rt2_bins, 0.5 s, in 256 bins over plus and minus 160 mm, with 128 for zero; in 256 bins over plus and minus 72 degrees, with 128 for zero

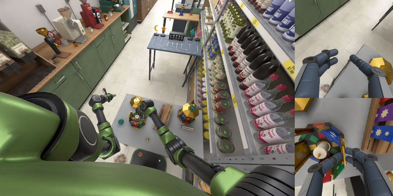R 432 154 138, -1 -14 -99, 5 -99 14, 3, tips 0 -10 144, 12 10 147, -12 10 146. L 510 512 211, 51 35 -79, 59 -81 2, 27, tips 0 23 146, 12 -22 147, -12 -21 147. Base. Camera 100 22 1006, 52 15 -84, 27 -96 0

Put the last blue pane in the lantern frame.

0 143 73 158 146 118 120 199 128 119 129 128 137 128 128 137 128 128 128 128 128 128 128 199 128 128 128 128 128 128 128 128 128 128 128 128
